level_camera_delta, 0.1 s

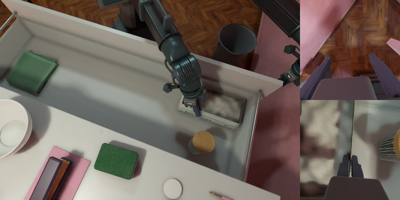R 181 654 207, 35 91 -22, -37 -9 -93, 6. L 509 675 319, 0 100 0, -91 0 -41, 80. Camera 707, 0 93 37, 100 0 0

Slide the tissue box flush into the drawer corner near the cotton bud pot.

R503499502500500500501 L500500500500500500500
